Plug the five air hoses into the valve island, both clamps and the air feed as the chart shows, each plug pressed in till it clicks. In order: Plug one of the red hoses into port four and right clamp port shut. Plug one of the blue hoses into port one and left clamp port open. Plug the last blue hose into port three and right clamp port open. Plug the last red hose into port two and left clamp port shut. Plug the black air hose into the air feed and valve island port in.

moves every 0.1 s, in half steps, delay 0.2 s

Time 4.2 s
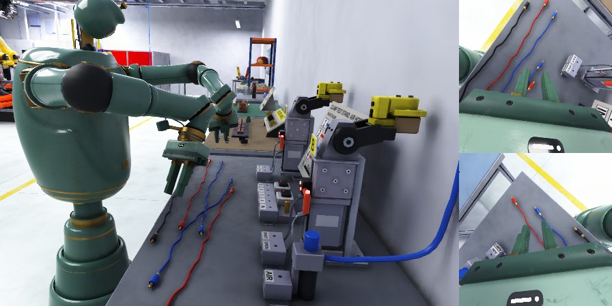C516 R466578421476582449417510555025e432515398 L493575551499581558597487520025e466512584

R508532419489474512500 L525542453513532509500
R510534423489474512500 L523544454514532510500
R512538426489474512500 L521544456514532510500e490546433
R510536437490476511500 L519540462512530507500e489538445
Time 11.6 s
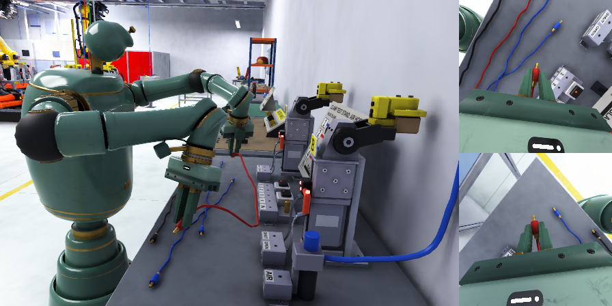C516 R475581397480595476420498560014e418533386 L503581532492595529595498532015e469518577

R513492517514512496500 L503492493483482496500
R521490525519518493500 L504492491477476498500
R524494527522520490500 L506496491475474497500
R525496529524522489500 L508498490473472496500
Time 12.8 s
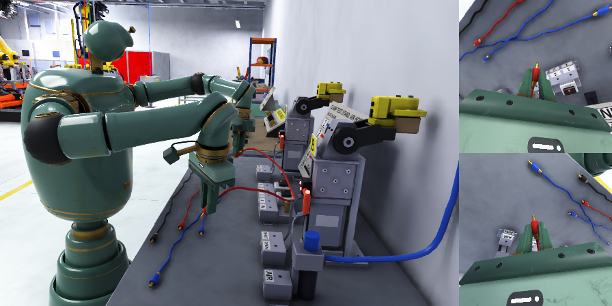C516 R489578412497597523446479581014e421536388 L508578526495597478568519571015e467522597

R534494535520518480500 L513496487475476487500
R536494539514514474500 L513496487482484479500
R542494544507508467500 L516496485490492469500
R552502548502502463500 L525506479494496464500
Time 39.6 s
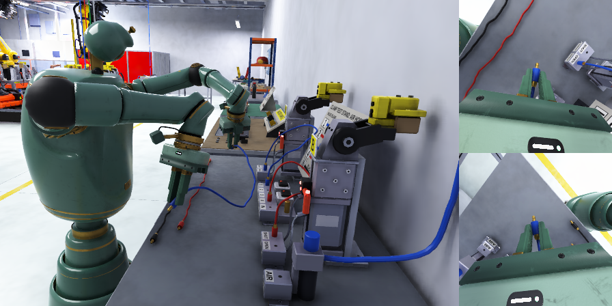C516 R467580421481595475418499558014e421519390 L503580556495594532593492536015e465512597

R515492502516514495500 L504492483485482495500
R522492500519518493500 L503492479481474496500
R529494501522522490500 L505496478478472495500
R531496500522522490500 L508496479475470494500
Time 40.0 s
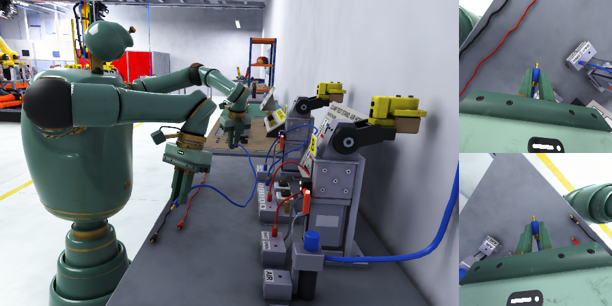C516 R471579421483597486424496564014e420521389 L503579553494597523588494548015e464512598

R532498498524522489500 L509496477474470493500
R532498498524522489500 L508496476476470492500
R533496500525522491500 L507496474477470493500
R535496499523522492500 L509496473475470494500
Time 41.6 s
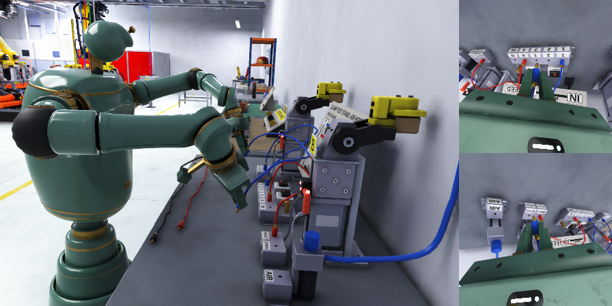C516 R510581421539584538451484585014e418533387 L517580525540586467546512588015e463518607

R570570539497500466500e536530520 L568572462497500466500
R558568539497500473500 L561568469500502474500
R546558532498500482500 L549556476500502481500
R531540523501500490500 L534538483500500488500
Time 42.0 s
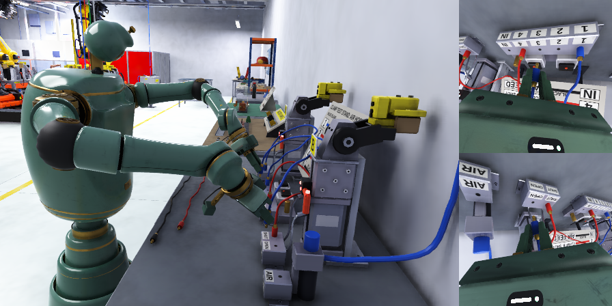C516 R526595428557573537448497586014e426540391 L531594516558574466548503588015e468531597

R517524515500500496500 L521522492
R505512508 L508512497
R500506504 L500508500
L500504500
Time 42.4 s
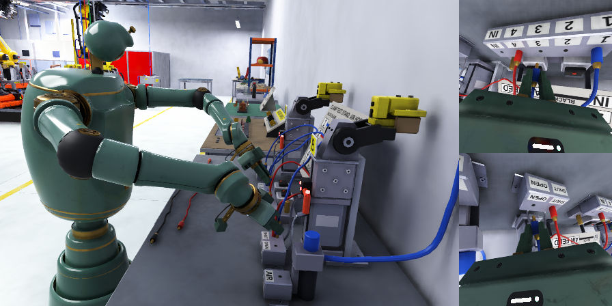C516 R531601431561571536448500586014e430543394 L536600513562571465548501588015e469537593

R498502501 L500502500
hold
hold
hold
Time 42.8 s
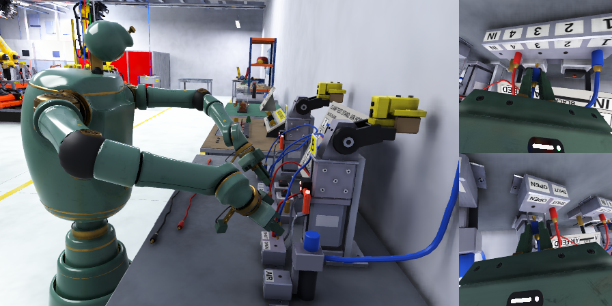C516 R531602431561571536448500586014e431544394 L536601513562571465548501588015e469538592

hold
R498510504 L498510504
R498522504 L494522506
R498522504 L494522506
R499516503 L497516502
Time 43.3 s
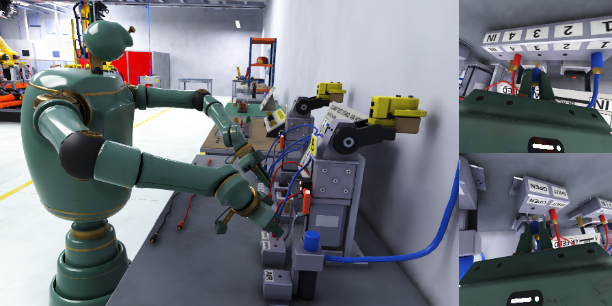C516 R531605432560571536448500586014e431545394 L536604514562571465548501588015e469539593

R498514501 L498514501
R499512498 L500514500
R500510500 L500512500
R500512500 L500510500
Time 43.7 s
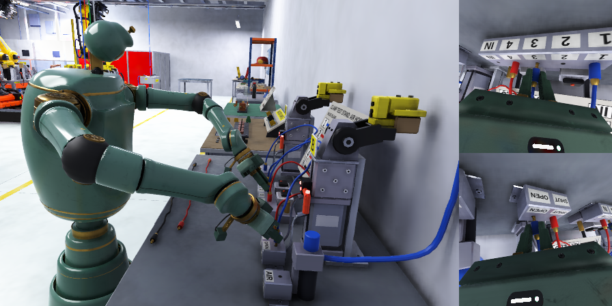C516 R531608432561571536448500586014e431546395 L536607514562570465548501588015e469542593

hold
R500506500
hold
hold
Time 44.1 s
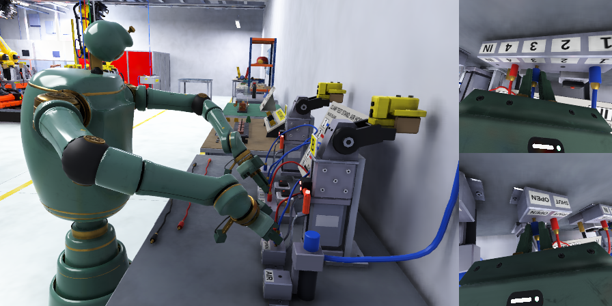C516 R531609432561571536448500586014e431547395 L536608514562570465548501588015e469543593

R500504500
hold
R500508500 L500508500
R502516499 L501516502
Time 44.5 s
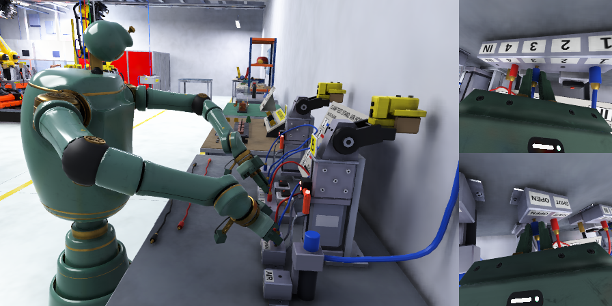C516 R531609432561571536448500586014e431547395 L536608514562570465548501588015e469543592

R503522501 L503522501
R504528500 L504526500e502506489
R504528500 L504526500e502504489
hold
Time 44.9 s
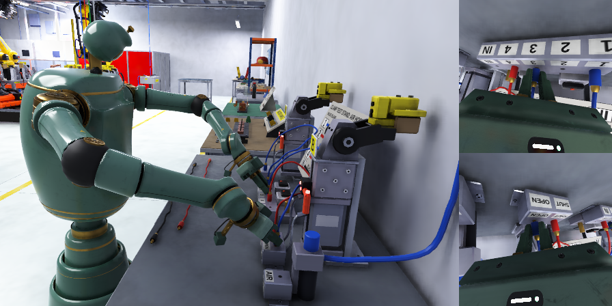C516 R531610432562570537448500586014e432549396 L536610514563570465548501588015e469544592

R503514501 L503514501
R500504500 L500504500
R500498500 L498498501
R500496500 L498494501
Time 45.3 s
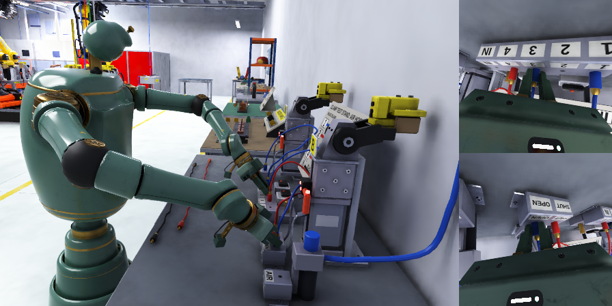C516 R531611432561570537448500586014e431549395 L536610514562570465548501588015e469544592

R500494500
hold
hold
R500494500500500500514 L498494501502500499515
R500494500500500500511 L498494501502500499511
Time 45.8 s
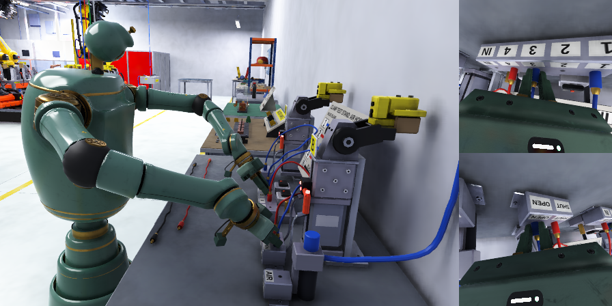C516 R531611432560571537448500586014e431548395 L536610514561571465548501588015e469543592

hold
hold
R497498499 L496498500
R491492496 L489490505
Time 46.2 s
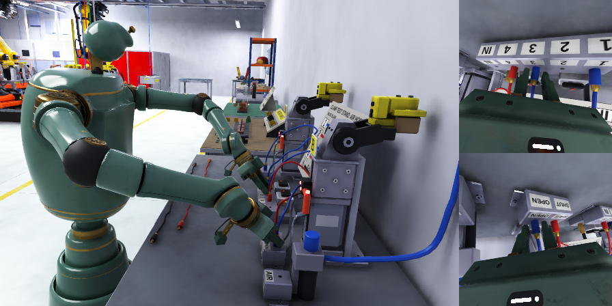C516 R531610432560571537448500586025e432548395 L536609514562571466548500588026e469543592

R483482492 L479476511
R472466482495498503500e478470481 L465460520505502504500
R462456477488494508500 L451446527512508507500
R454448472481490512500 L442438535519512512500
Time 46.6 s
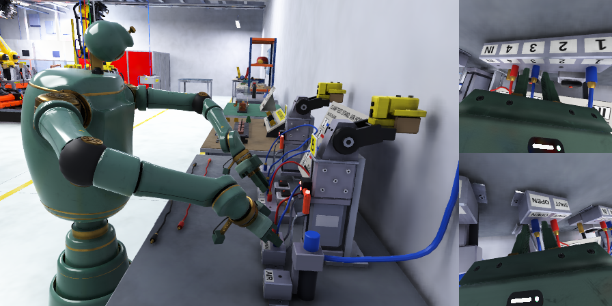C516 R529608431560571536448500586025e428545393 L533606516561571466549500587026e469539596

R450444473475486516500 L438438544525516517500
R444444483471484518500 L438446559529518519500
R440448498471484518500 L439456572531518518500
R435454513471486518500e492482495 L441462578531518518500e468440539
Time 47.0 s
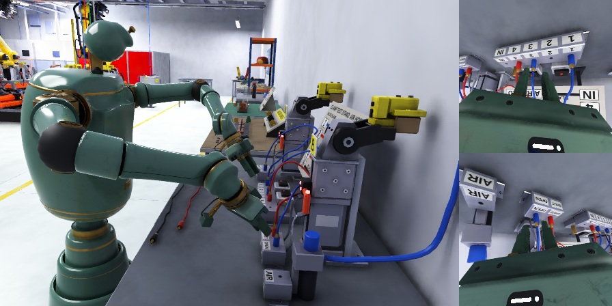C516 R519596425550581529441508581025e422536389 L521593524552581472557491581026e465523605

R433460521471486518500e494464499 L443468581529518519500e466450540
R434466530471484518500 L448472585529516519500e465460541
R437470542471484518500 L450478589529516519500e465468539
R442482554472486520500 L453488594531518518500
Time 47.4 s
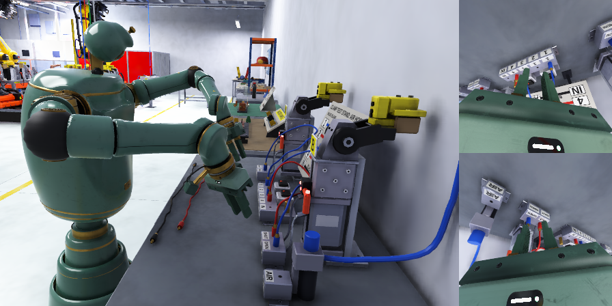C516 R505587428537592515432515571025e420529388 L509585542539591485569482570026e457512615

R448490559472486520500 L457494596531518518500
R452498566470484519500 L461498596529518519500
R456502568471484518500 L462502597529516519500
R457504570472486520500 L463506599531516518500
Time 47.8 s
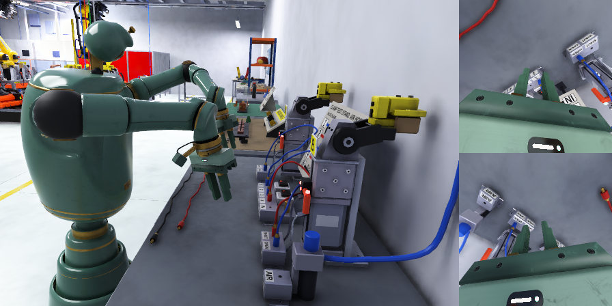C516 R493583440523597499422519560025e428522394 L499583562527596501580477556026e450509624

R456504568472486520500 L465506598531518518500e474510533
R456502568471484518500 L465504598531518518500e474514533
R458506567471484518500 L463506599531516518500e473524536
R459512566473486517500 L463510599531516518500e473532536
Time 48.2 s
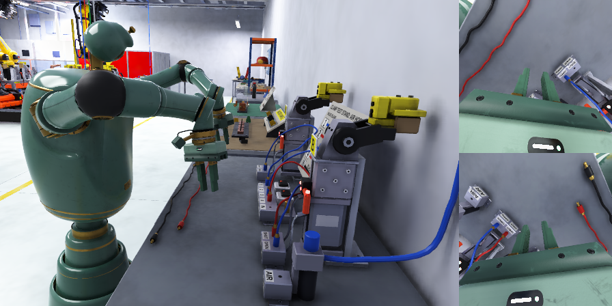C516 R484584455511597480413519546025e442513409 L492584583516597519589477539026e444511632

R459518566473486517500 L465516598531518518500e474536533
R460526563473486517500 L467522594531518518500e474534531
R462532560473486517500 L466530592531518518500e476546529
R465540558473486517500 L467538590532518517500e478546526
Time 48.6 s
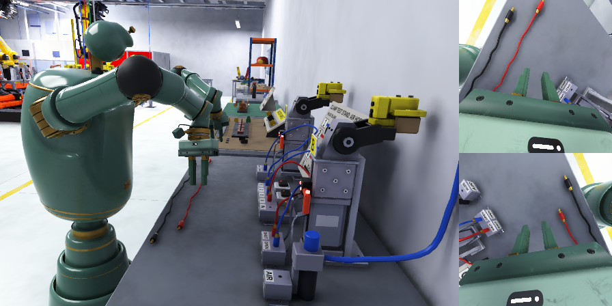C516 R476587469502592460407516532025e454508432 L485586604508592539596482523026e437518640

R468548554473486517500 L469546586531518516500
R469554548473486517500 L471554580530516517500e480552517
R475556542475486516500 L474560571530516517500e489554512
R482554528479486516500 L479558553526514514500e499548503
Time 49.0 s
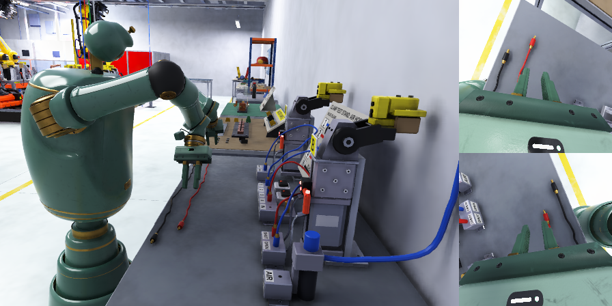C516 R469597482495581442402508520025e461514457 L479595623504582557599490506026e432529645

R490548514484490512500 L488552534519512512500
R496534505492494505500 L494540516510508505500
R498522501e504530507 L498526504
R499512498e505524490 L497514499502500499500
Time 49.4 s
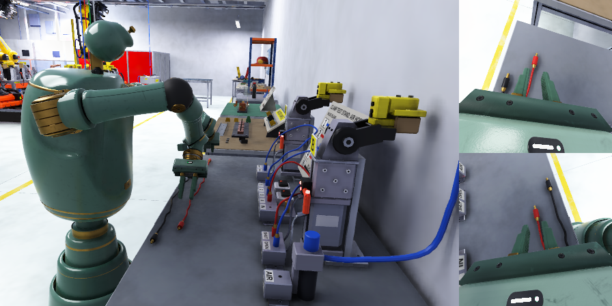C516 R466608487492571430401500511025e462524470 L476607634503572570600500496026e433537646

Re504514491 L499506498
L499502498
R498500501
hold
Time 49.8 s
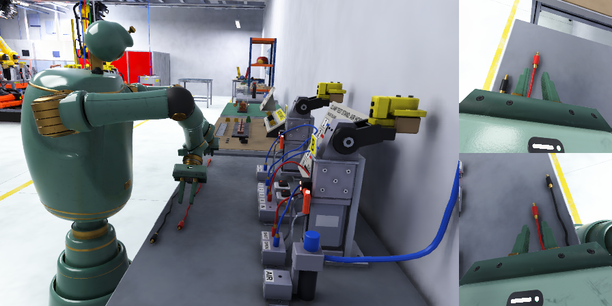C516 R466610487493571430401500510025e463528469 L476610634504571571600499495026e433538645

hold
R497512476 L501510521
R493526452 L501524542499502503500
R493538440 L500538552
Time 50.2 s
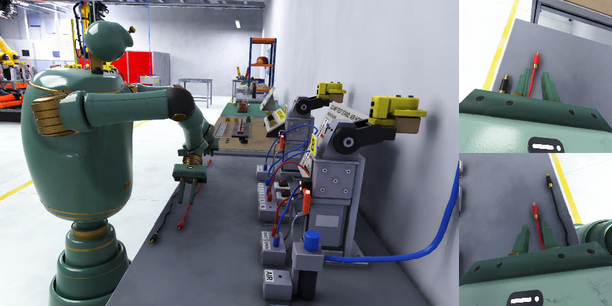C516 R466611487493571430401500510025e463528467 L476611634504571571600499495026e433538646

R494544442 L503542553500502500500
R495538456 L502538541
R496528472e501528476 L500530526
R498518485 L498518515
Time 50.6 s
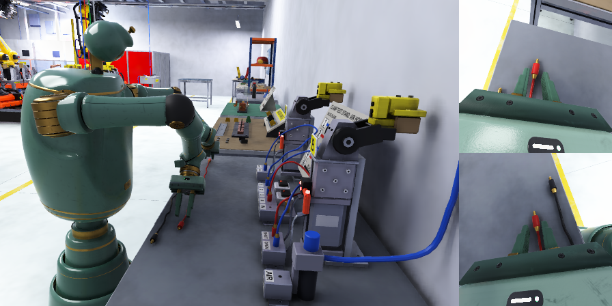C516 R464619474493571430401500510025e464534458 L477619645503571571600501494026e429542647

R498510494 L500508507
R499504498 L498504501
hold
hold
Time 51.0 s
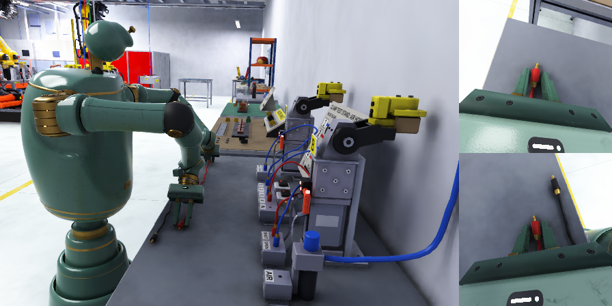C516 R464622472493571430401500510025e464536456 L477623648504571570600500494026e429542647

R499504498498500501475 L498504501500500500475
hold
L498504501499500503500
hold
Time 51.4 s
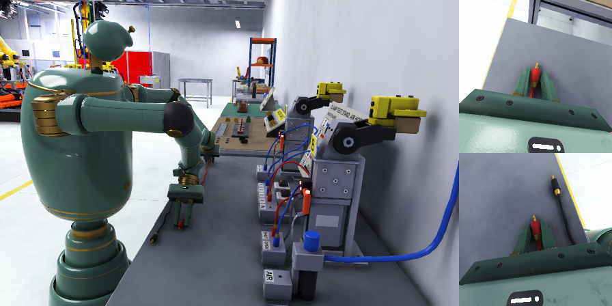C516 R464622472493570429401500510014e464536457 L477623648505571571600499494015e429542647

R497500499 L497500499
R498478508504504500500 L497478492496496500500
R499450517508508497500 L495450482492492498500
R500420526513514494500 L496422472486486497500
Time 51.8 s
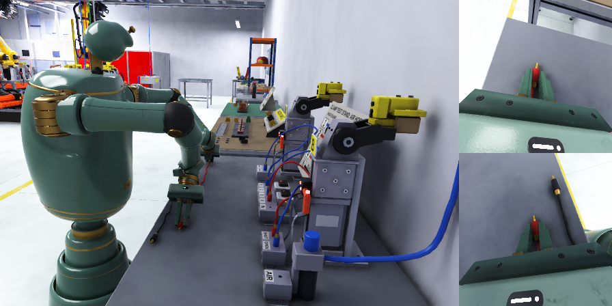C516 R464621472492571430401500511014e464535456 L477621647503572570600500495015e428542648

R500406531515518493500 L496406467482482497500
R502402532518524491500 L496402464479478497500
R503404534520526490500e480428472 L499406465476476496500e491484501
R508414535522528490500 L505414466475474497500e497468502
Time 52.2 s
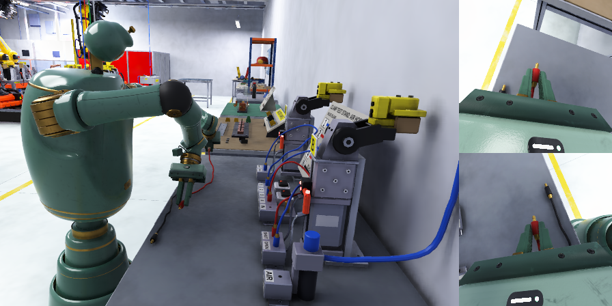C516 R464602479489579440403504524014e461518453 L476602641498580560600498507015e423536651

R515426535522528490500 L513426468473472496500e507460496
R523440535522528490500 L521438470473472496500
R526452533522528490500 L523452473473474496500
R522468527520524490500 L520466480478478495500
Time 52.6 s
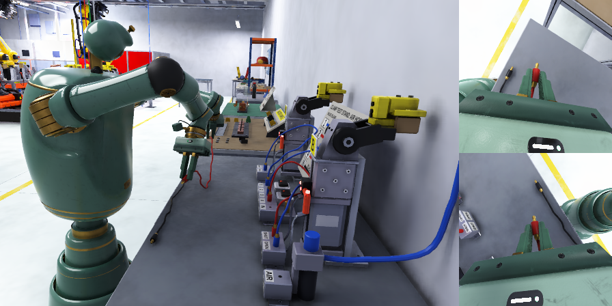C516 R468585486485589457411506544014e458507447 L479586634490590542596498527015e423529650

R517478520516518492500 L517476487483484496500
R510488512510512496500 L511486491489490498500
R506494506505506497500 L504494495494494499500
hold
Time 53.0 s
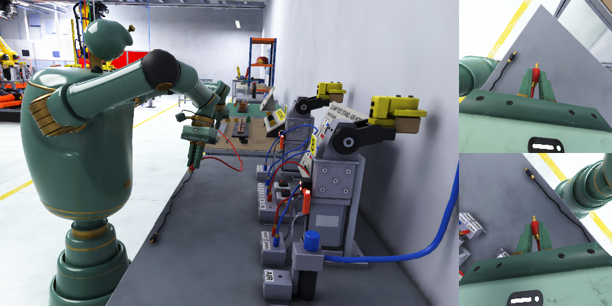C516 R472580491484594470418505557014e456505444 L482580630487595528592501539015e425527649

hold
hold
hold
R509496506508508497500 L507494496492492498500
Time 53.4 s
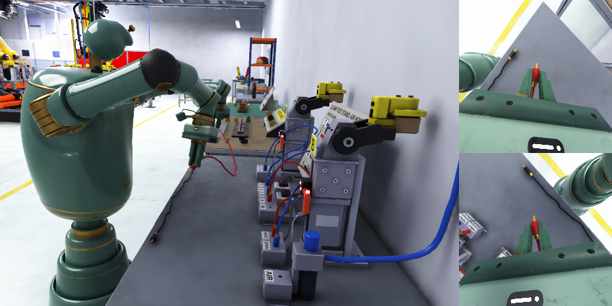C516 R472580491485594471419505558014e456505444 L482580630487595527592501540015e425527649

R517492515515516493500 L518492491483484496500
R525492520518522491500 L525492487480480494500
R528496522521526489500 L527494487477476493500
R531496523524528489500 L529496486474474493500
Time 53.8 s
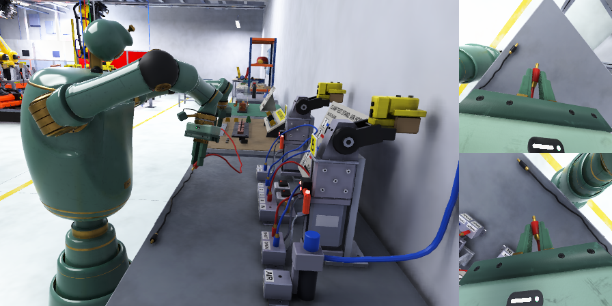C516 R475579494486597480425503566014e456506441 L486579629487598516587504549015e426527648

R533496522524528489500 L529496486473474496500
R534496523523528488500 L532496487473476496500
R535496525523526488500 L534496486474476493500
R536496527524526489500 L534496486474474493500
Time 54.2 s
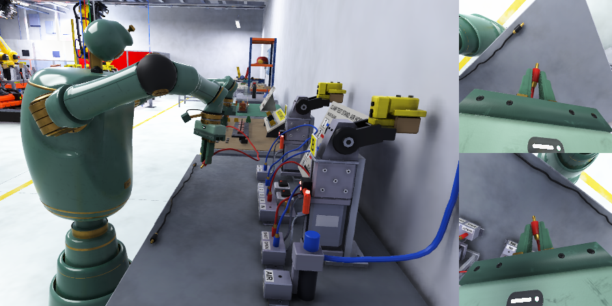C516 R483579499493600499441496581014e456508436 L493578626489599494577512563015e428527647

R537496529524528489500 L535496485475474494500
R539496527523528488500 L537496484475474494500
R540496529523526488500 L539496483476474492500
R540496529523524483500 L539494483475476487500
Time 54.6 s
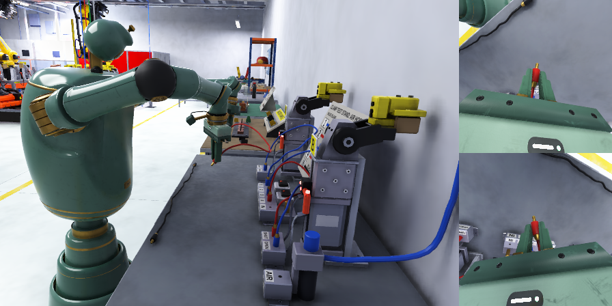C516 R491578505503599517458486590014e456511433 L501578622495596474564523574015e431528646

R542496528519522478500 L540496484478480483500
R546494532512514471500 L544496484484488475500
R553498535505506466500 L551498479491494468500
R560508538500502462500 L558506475497498462500
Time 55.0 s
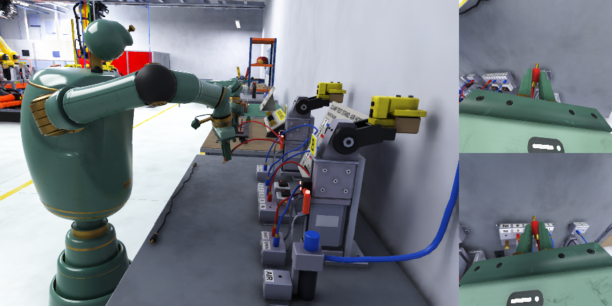C516 R501577511521594528469479593014e456513433 L510577618511590459556529578014e431530646

R567518538499500461500 L564516471499500461500e503512501
R575534540499500461500e518526550 L569532463499500461500e510512496
R580548539498500463500 L572546457498500463500
R577558536499500465500 L568558454499500465500
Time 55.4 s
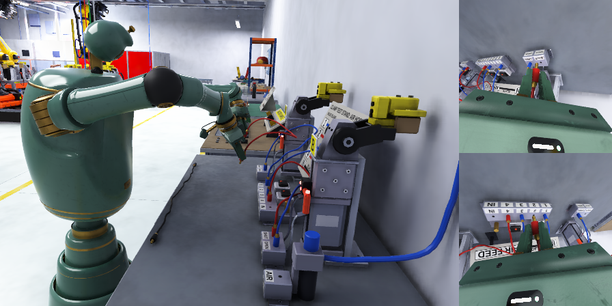C516 R516582519546585527466489593014e460517442 L524581612535583456561515578015e432533646

R570570531500500469500 L561568454500500469500
R559564526499500477500 L551564458499500477500
R549554521498500482500 L542554466501500483500
R533536515 L527536476501500490500
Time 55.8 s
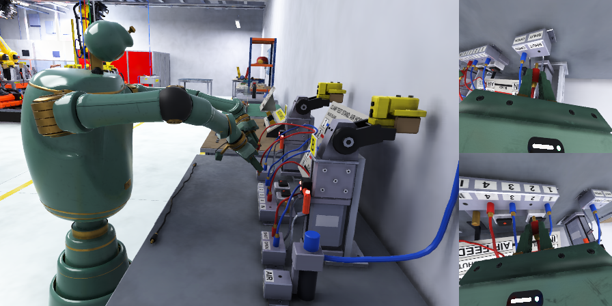C516 R532596526562574525465498593014e463530454 L538595602552573455563503577015e439540641

R519522507500498496500 L514522484
R507512503 L505512492
R501508502 L501508497
hold
